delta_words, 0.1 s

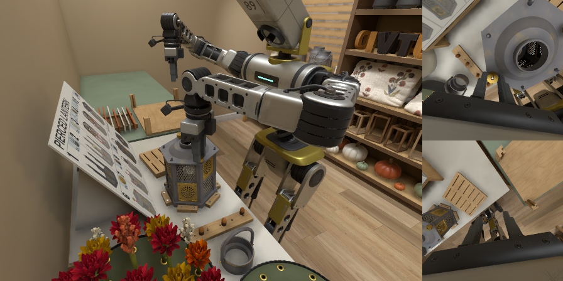R -157 233 987, 0 100 0, -1 0 100, 45. L -33 348 547, 0 100 0, 38 0 93, 23. Base. Camera 546, 0 48 88, 100 0 0

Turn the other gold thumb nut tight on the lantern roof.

R right 0 L right 0 cw 2 close 9
